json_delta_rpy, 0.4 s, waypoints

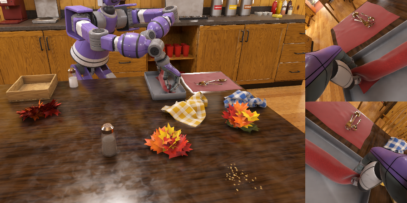R 682 -101 793, -10 -12 -99, 61 78 -16, 0, tips 16 44 122, 20 58 125, 4 56 125, -12 52 121. L 500 50 796, -9 -11 -99, -61 -78 14, 0, tips 16 -43 122, 21 -59 126, 4 -56 124, -12 -52 122. Base. Camera 1359 -987 1258, -60 67 -44, 75 67 0

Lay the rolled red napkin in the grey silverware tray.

{"right": {"position": {"x": 3.5, "y": 6.0, "z": -8.7}, "rotation": {"roll": -1.6, "pitch": 1.2, "yaw": 0.2}, "thumb": {"thumb_x": 1.2, "thumb_y": 16.9, "thumb_z": -8.0}, "index": {"index_x": 0.0, "index_y": -14.9, "index_z": -6.0}, "middle": {"middle_x": 0.5, "middle_y": -6.0, "middle_z": -2.8}, "ring": {"ring_x": 0.0, "ring_y": 0.8, "ring_z": 0.0}}, "left": {"position": {"x": 6.1, "y": 6.2, "z": -5.0}, "rotation": {"roll": 0.3, "pitch": -0.4, "yaw": 0.0}, "thumb": {"thumb_x": 1.9, "thumb_y": -18.2, "thumb_z": -8.4}, "index": {"index_x": -0.7, "index_y": 15.7, "index_z": -7.2}, "middle": {"middle_x": 0.2, "middle_y": 5.7, "middle_z": -2.8}, "ring": {"ring_x": 0.0, "ring_y": 0.1, "ring_z": 0.0}}, "base": {"forward": 0.0, "left": -0.1, "turn_left": 0.0}}
